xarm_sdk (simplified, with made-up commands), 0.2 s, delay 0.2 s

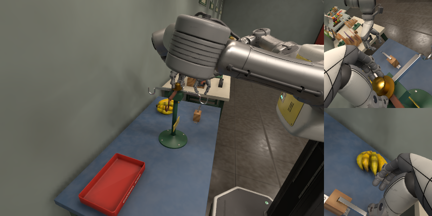R 492 -343 190, 0 0 -100, 100 -1 0, 36, tips 14 25 134, 26 77 135, 7 77 135, -10 43 71. L 583 -22 340, 1 0 -100, 25 97 1, 37, tips 14 -24 134, 26 -77 135, 7 -77 135, -11 -44 71. Base. Camera 387 704 616, 30 -82 -48, -93 -36 3
right.set_servo_cartesian([492.2, -342.9, 190.1, -180.0, 0.1, 89.6])
right.set_gripper_position(296)
right.move_thumb(14.3, 24.5, 134.1)
right.move_index(25.9, 76.7, 135.0)
right.move_middle(6.6, 77.0, 135.2)
right.move_ring(-10.3, 43.3, 70.8)
left.set_servo_cartesian([582.5, -21.7, 339.5, 179.6, 0.4, 165.5])
left.set_gripper_position(301)
left.move_thumb(14.2, -23.9, 133.9)
left.move_index(26.1, -76.6, 135.3)
left.move_middle(6.5, -77.1, 134.8)
left.move_ring(-10.7, -43.6, 71.2)
base.move(0.0, 0.0, 0.0)

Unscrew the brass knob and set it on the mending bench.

right.set_servo_cartesian([491.5, -344.2, 189.9, -180.0, 0.1, 89.6])
right.set_gripper_position(295)
right.move_thumb(14.1, 24.7, 134.2)
right.move_index(25.9, 76.9, 135.1)
right.move_middle(6.6, 77.2, 135.3)
right.move_ring(-10.3, 43.3, 70.9)
left.set_servo_cartesian([581.3, -24.3, 340.0, 179.9, -0.1, 113.8])
left.move_thumb(14.6, -24.5, 134.0)
left.move_ring(-10.7, -43.6, 71.3)
base.move(-0.1, -0.2, 0.0)
